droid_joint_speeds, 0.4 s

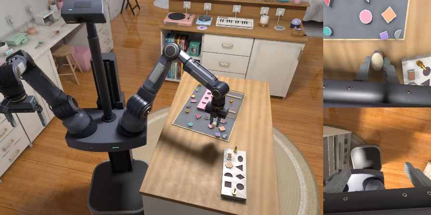R joints -12 11 14 67 -22 110 20, 396 -203 1284, 0 0 -100, 0 -100 0, 110. L joints -37 -26 -90 94 -39 71 101, 141 608 1011, 0 0 -100, 53 85 -1, 25. Torso joints 531. Base. Camera 1144 317 1983, -76 1 -65, 2 100 -1

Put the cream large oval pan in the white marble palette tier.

[0.00, 0.00, 0.00, -0.01, 0.00, 0.01, 0.00, 0.00, -1.22, -0.26, -0.65, -0.76, -0.27, 0.38, 0.40, 1.00, -0.002, 0.000, 0.000, 0.000]
